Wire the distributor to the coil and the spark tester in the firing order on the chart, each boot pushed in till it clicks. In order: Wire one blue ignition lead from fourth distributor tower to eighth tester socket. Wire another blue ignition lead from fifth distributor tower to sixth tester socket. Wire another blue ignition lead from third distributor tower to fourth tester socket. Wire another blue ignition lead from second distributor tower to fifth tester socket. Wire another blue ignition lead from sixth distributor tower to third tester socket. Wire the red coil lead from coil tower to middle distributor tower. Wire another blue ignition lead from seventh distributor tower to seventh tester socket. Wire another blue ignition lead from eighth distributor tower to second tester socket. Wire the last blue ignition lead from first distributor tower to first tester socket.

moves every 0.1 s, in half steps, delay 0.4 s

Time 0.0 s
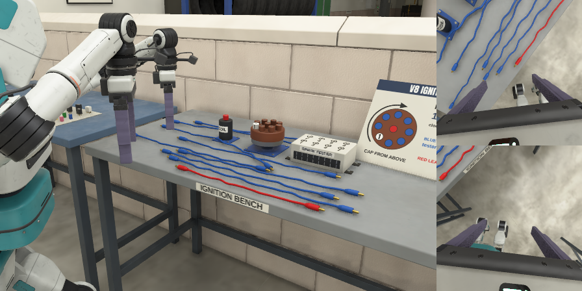C520 R447580455500600500513500401128e420547394 L459594554500600500513500401128e402556594

hold
R500496500 L500496500
R500488500e500488500 L500488500e500488500
R500476500e500474500 L500476500e500474500
R500466500e500464500 L500464500e500464500
R500456500e499460502 L500456500e501458498
R500450500e499456504 L500450500e501456496
R500454500e499458502 L500454500e501458498
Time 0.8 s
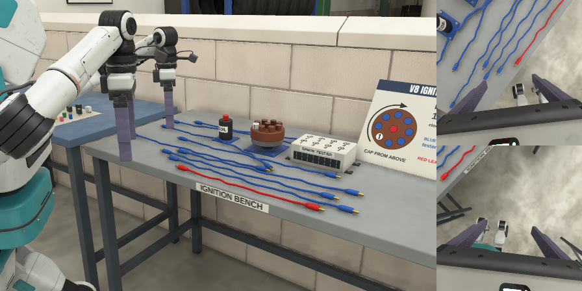C520 R447577455500600500513500401128e420544394 L459591554500600500513500401128e402553594

R500460500e500460500 L500460500e500460500
R500460500e500460500 L500462500e500460500
R500462500e500462500 L500462500e499462502
R500462500e500462500 L500460500e500462500
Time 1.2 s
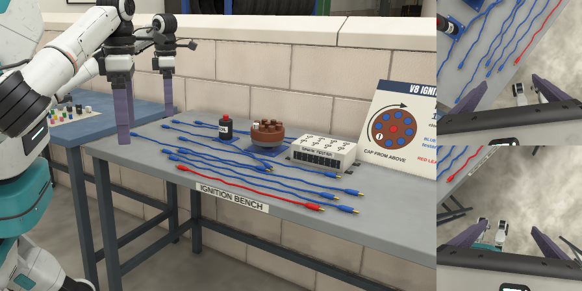C520 R447567455500600500513500401128e419535395 L459581554500600500513500401128e402544593

R500464500e500462500 L500462500e500462500
R500460500e500462500 L500462500e500462500
R500462500e500462500 L500464500e499462502
R500464500e500462500 L500464500e499462502
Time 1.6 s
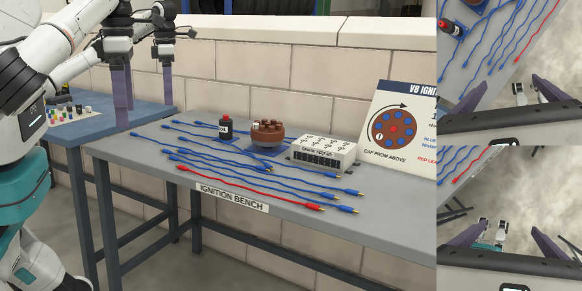C520 R447559455500600500513500401128e419526395 L459572554500600500513500401128e402535593

R500464500e501462498 L500462500e500462500
R500460500e500460500 L500460500e500460500
R500458500e500460500 L500460500e500460500
R500460500e500460500 L500462500e500460500
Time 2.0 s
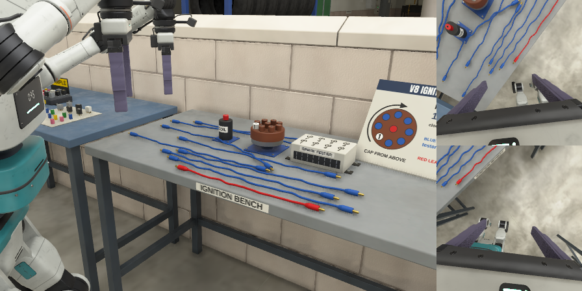C520 R447550455500600500513500401128e419518395 L459564554500600500513500401128e402527593

R500464500e501462498 L500462500e499462502
R500470500e501464496 L500468500e499464504
R500480500e501472496 L500480500e499474504
hold
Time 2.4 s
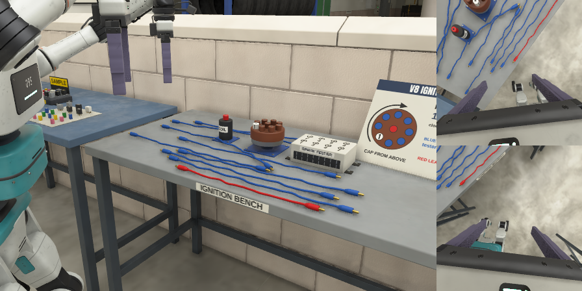C520 R447541455500600500513500401128e419509395 L459555554500600500513500401128e402518593

hold
hold
hold
hold
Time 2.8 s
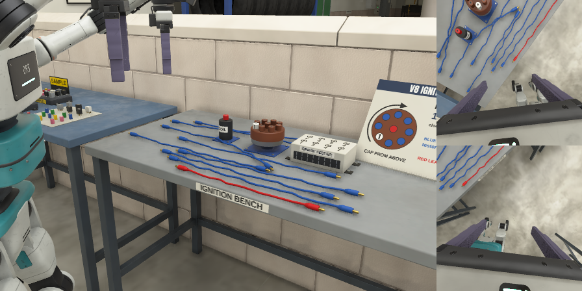C520 R447537455500600500513500401128e420504394 L459550554500600500513500401128e402512594

L500498500
B506500500
B516500501
B528500502
B539500502
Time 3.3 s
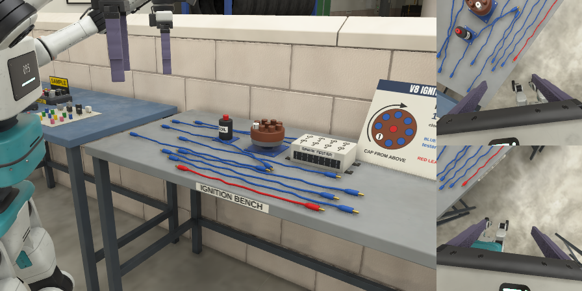C520 R447537455500600500513500401128e420504394 L459550554500600500513500401128e402512594

B548500502
B555500503
R502500501 B560500504
B563500504
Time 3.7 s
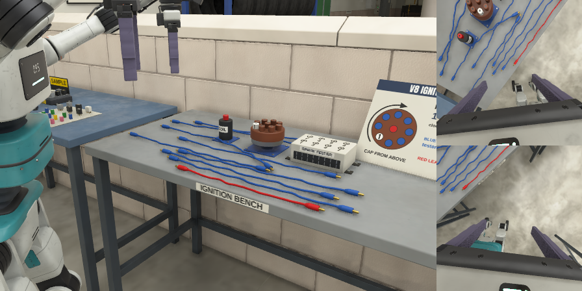C520 R458537457500600500514500401128e431504396 L469550556500600500514500401128e412512595

B565500503
B565501503
B562501504
B557500504
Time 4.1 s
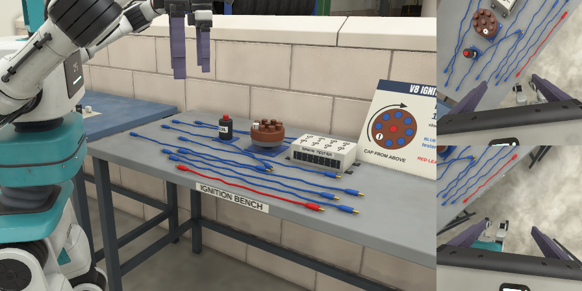C520 R484537462500600500515500401128e457504400 L494550561500600500515500401128e437512600

B550500503
B542500502
B532500501
B521500501
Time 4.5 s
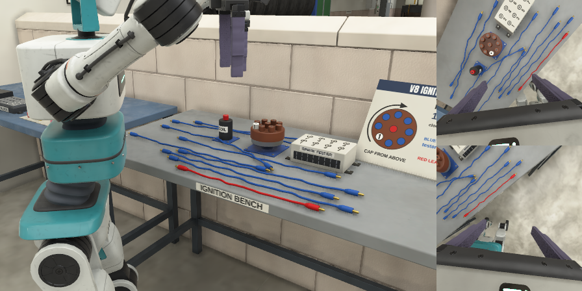C520 R512537467500600500516500401128e485504406 L521551567500600500516500401128e463512604

B510500501
B503500504
B502500512
B505500524
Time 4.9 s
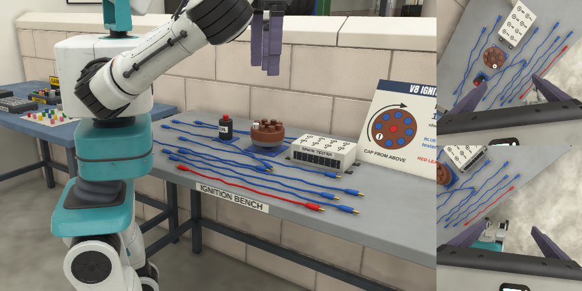C520 R527537470500600500516500401128e501504408 L536551570500600500516500401128e477512607

B508500536
R503502503 L501502504 B510500546
B512501554
R499500502 B514501562
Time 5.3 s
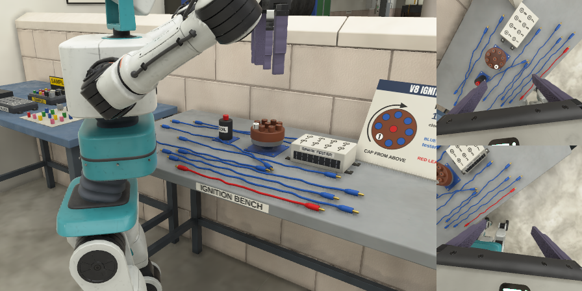C520 R529537476500600500521500402128e505504412 L533550575500600500521500402128e474512609

B516501568
R501500502 B516501573
L499500502 B517501576
B517501578
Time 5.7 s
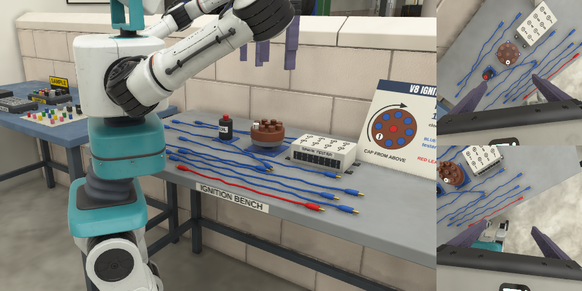C520 R536537493500600500535500406128e523504428 L525550593500600500535500406128e461512618

B517501577
B516501575
B515501571
B514501565
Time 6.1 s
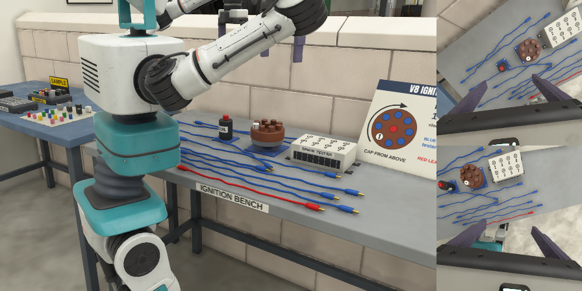C520 R542537522500600500556500417128e544504455 L508550616500600500556500417128e439513626

B512501558
B511501550
L501500498 B509500540
R501500498 B506500529
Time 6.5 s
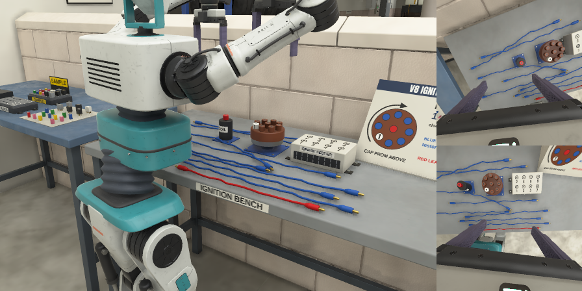C520 R540537550500600500573500431128e557504485 L487550634500600500573500431128e418513629

R501500496 L503500497 B504500518
B502500508
L502498499
hold
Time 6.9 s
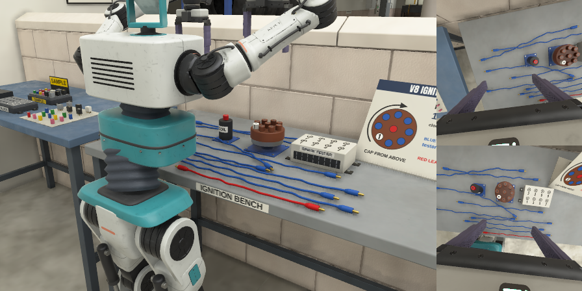C520 R537537566500600500581500441128e562504503 L472551643500600500581500442128e405513628

L500500500
hold
R500500500
hold
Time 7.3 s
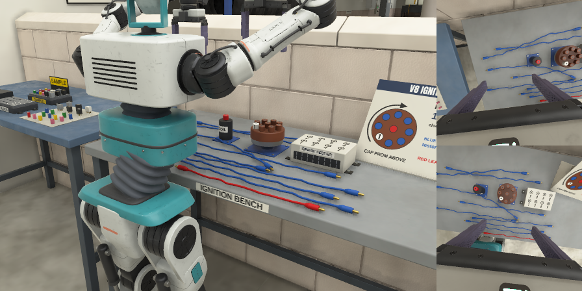C520 R536537567500600500581500442128e562504505 L472550643500600500582500442128e404512628

hold
hold
hold
hold
hold
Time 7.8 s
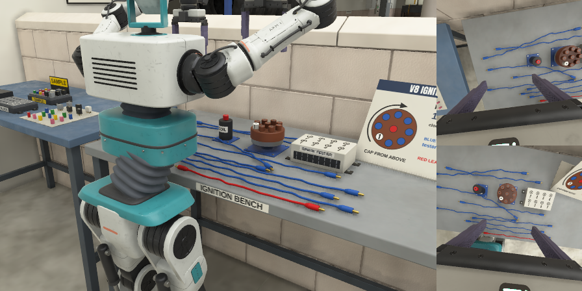C520 R536537567500600500581500442128e562504505 L472550643500600500582500442128e404512628

hold
R500520515504506507460e503502488 L509522496493498496460e493506502
R502544530508516517460e509504476 L523546494486496490460e488514507
R504564545512524524460e518518474 L534568491478492483460e485534515
R503578555516530532500e527542477 L544582485471488479500e484554518
R500588566520538539500e537572479 L556592479464482473460
R500590573521544543460e538582478 L566590473459474468460
R499584577522548548460e531578473 L575578472456468465460e474590518
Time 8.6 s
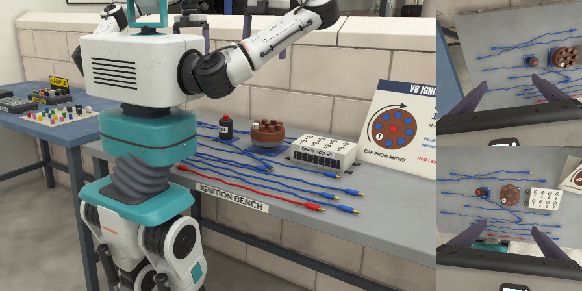C520 R537545572490599506574512434128e564505502 L476559642507599491583489445105e402516630

R500574579521552550460 L579562473454462464480
R508562581521556552477 L584544483454454464500
R517552584522560554500 L588526496452446463500
R532540584522562552500 L587508515452442463500
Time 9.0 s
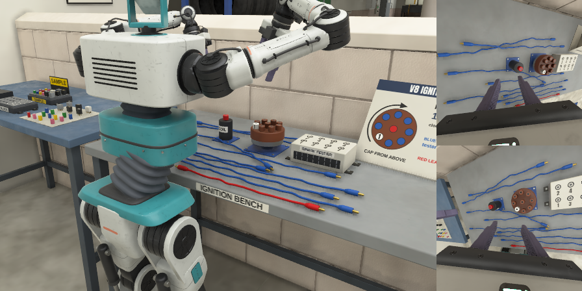C520 R537564588464589527542541419048e571521497 L490578636532588466585457469031e399533634

R545528582521564552500 L582494534454440466500
R561520576519564549500e504546480 L574484553455436468500
R577514572519564549500e502536486 L566482567456436473500
R592510564518566545500e500534494 L553480582457436475500
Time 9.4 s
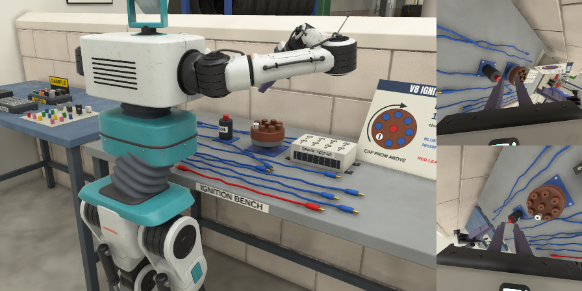C520 R540576606452566557485559420025e575536492 L509585635567561459572434520030e394549634

R602510556517566542500e499532496 L542482593459436476500
R611510547518564540500e499520504 L529486602461436476500
R617514536516562538500e499510510 L518492605460436478500
R623514527517562536500e499498516 L507500606460436480500
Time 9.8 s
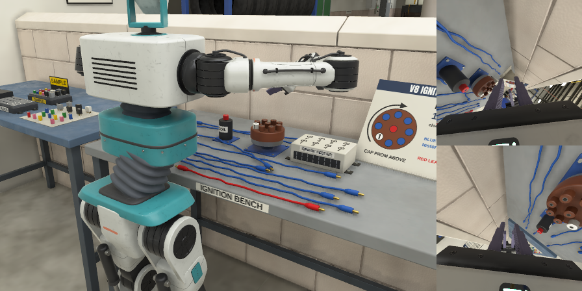C520 R556580621467542585432552448025e575544489 L523582649592535481537438569030e391558633

R624516517515562534500e499490531 L496504607461436483500
R629520506514564531500 L484512606461434483500
R629526493513566529500 L470520604463434483500e536452506
R626530482513566529500 L460534597463432485500
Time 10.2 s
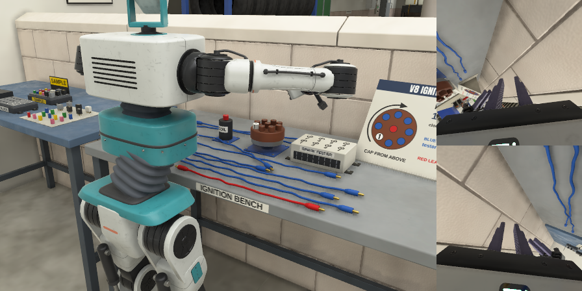C520 R581584630500526597405531492025e575548492 L527581671596520519490460591030e392557633

R620534472513568529500 L450540588462432487500
R611540461511570528500 L444546571462432489500
R600544450511572528500 L438556555461430491500
R582550438508576529500e483514560 L434564533461428491500
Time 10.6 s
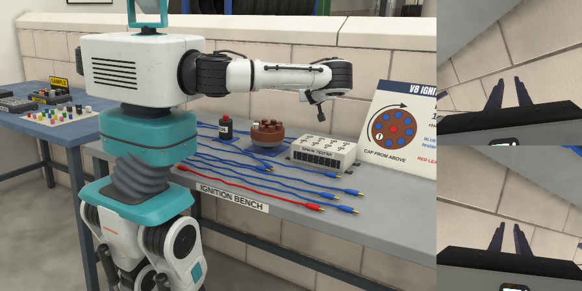C520 R608589629540521589408508539025e574547499 L521586693580519557443491582030e400548634

R562556430506580531500e477516566 L430566511462428493500
R530558425503582532500e470520575 L431566488464428496500
R497560422501582534500e464522575 L433566464465430498500
R459556426496578534500e458520580 L439558439466432503500
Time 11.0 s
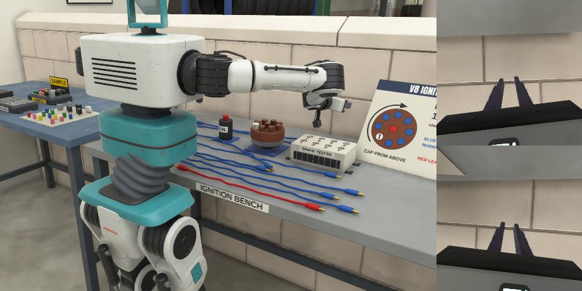C520 R630599618576528559442486580025e571550509 L508598705545535582410516542030e409548634

R425550435494574534500e451518575 L442550419467434505500
R400538449493564533500e450514573 L454534406473440509500
R388530462489554532500e447506568 L462522402476448512500e564504473
R393518475489542530500e452498559 L472510411480458511500e557500477
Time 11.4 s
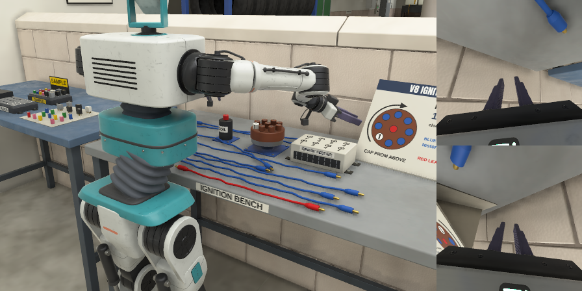C520 R631611601587548509501479598025e564554524 L493613699501557582403521487030e421552631

R404506485491532524500e460496547 L480502424485466510500e546500478
R424500491493524519500 L489496438489474509500
R443500494494516513500 L492494454493482509500
R468500497498508508500 L495498476496490505500
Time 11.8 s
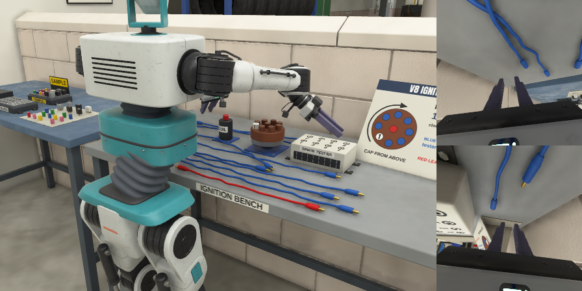C520 R610618592570565472543491590025e555556538 L484619679467569564415508448030e433553626

R490500499499504504500
R500500500
hold
R500504500 L499504502
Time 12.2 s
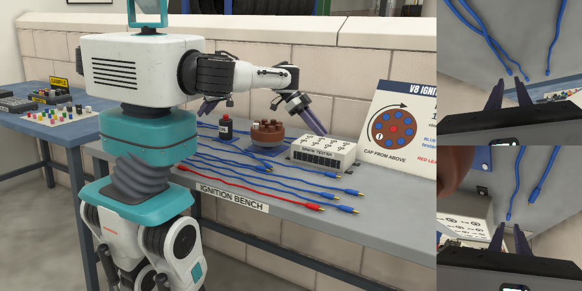C520 R597618590560570461555500584025e550556543 L481618669455570555423500436030e439554623

R513526491 L489522516499502498500
R524546482501502498500 L479544529497502497500
R526546481 L477546531
R523536484 L483536524
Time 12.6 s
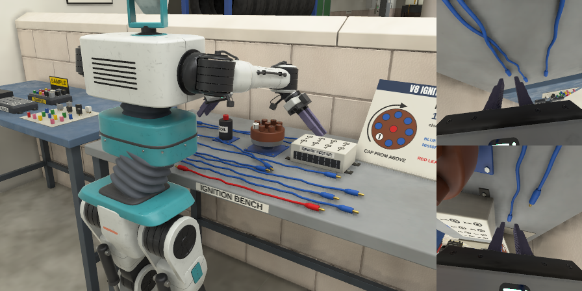C520 R597618590559571461556500583025e549556543 L481618669455571554423500436030e439554622

R518526487500500500500 L487526517
R511518491 L491518510
R505508497 L496508505
hold
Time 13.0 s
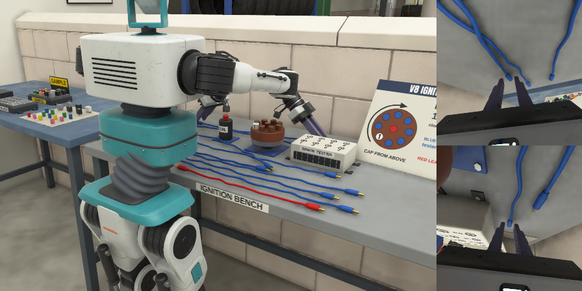C520 R602627586559570460556500583025e550560542 L477627674456572554423500436030e436558623

L500500500
R502500501500500500475 L500500500500500500470
hold
hold
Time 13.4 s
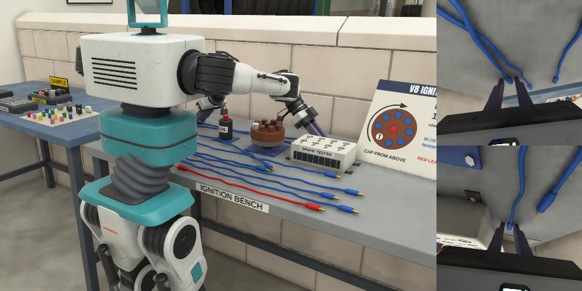C520 R604629585559570460556500583025e550562541 L476629676456572554423500437030e435559624

hold
hold
hold
hold
hold
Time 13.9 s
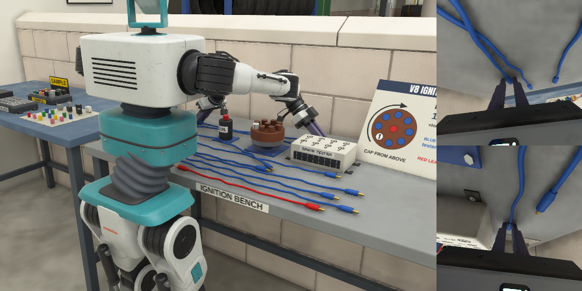C520 R604629585559570460556500583015e549562541 L476629676456572554423500436015e435559624

hold
R498498499504500507500 L503494497488500490500
R498490501509500513500 L506486493476500481500
R495480505512500518500 L510472488467498472500
R492472506515500521500 L514460481462496466500
R490466505520502524500 L520452474457494463500
R490462507524502526500 L523450471455494460500
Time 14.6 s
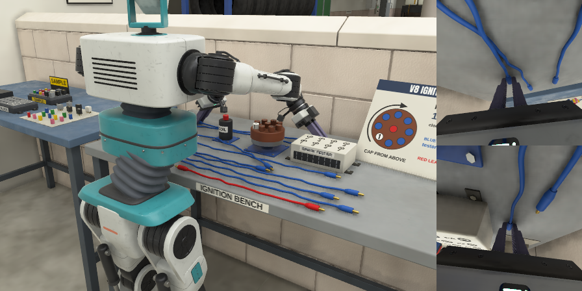C520 R604629585555574462556500583015e552560539 L477628675461579547423500436015e431557626

R489464509527504529500 L526452468455490462500e461480512
R487466511527506531500e529476456 L526454466455488462500
R487468511529506529500 L531452463455484462500
R485470508529506529500 L530452461454482464500
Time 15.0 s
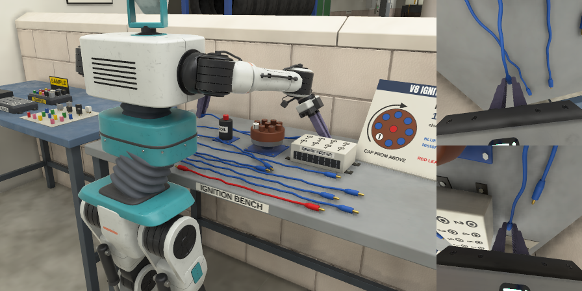C520 R601621587539589476557497582015e560555531 L481617669488598514426501433014e420552631

R486472506529508529500 L532450461456480466500
R488472507529510529500 L534446460457478469500
R488474507529512529500 L535446456456474471500
R488474505529512529500 L537446457458472473500
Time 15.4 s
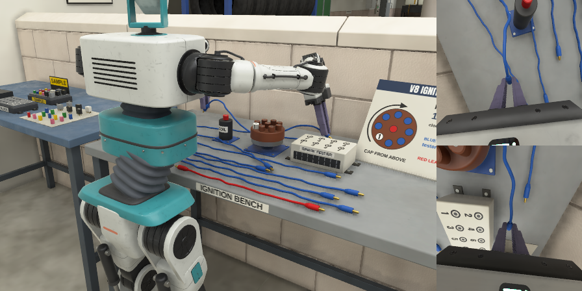C520 R598614589517598495562493578015e567551521 L488606661516597481435496424014e415551632

R489474503529514529500 L542442454460470478500
R489474501529516529500 L546440449463466483500
R492474498528518527500 L550438443473464492500
R495474495528520527500 L554436441485464502500
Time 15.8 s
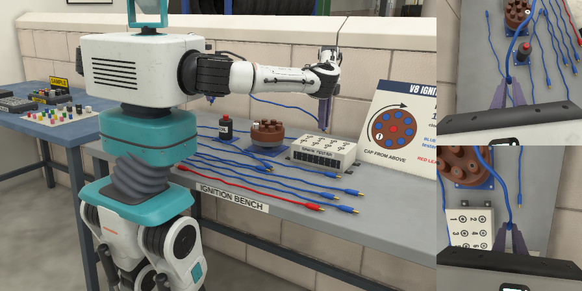C520 R596607590496599517571491570015e571552511 L496594652542581458449483416014e412554633

R496474491526520526500 L558440436494464507500e493482504
R500474485524522524500 L562448435499464510500
R504474478520528516500e504504426 L562458435503462511500
R511476468516530511500 L562464435508460509500
